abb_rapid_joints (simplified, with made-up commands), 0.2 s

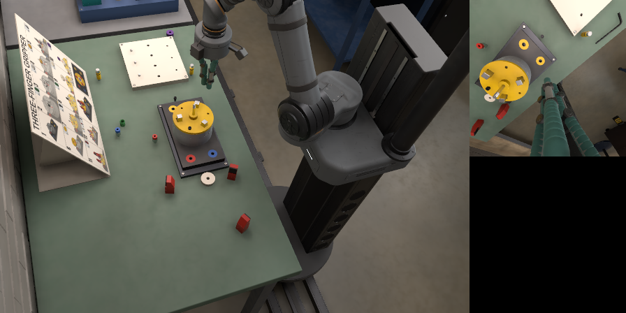R joints -29 98 27 110 -13 50 -82, 321 -249 138, 0 0 -100, -1 -100 0, 9. Torso joints 803. Base. Camera 679 626 1138, -28 -49 -82, -93 33 12
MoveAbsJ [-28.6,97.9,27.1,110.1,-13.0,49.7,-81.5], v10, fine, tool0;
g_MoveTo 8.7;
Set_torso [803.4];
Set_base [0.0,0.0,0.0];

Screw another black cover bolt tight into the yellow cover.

MoveAbsJ [-29.0,93.4,25.9,109.8,-13.4,51.4,-102.7], v150, fine, tool0;
g_MoveTo 0.0;
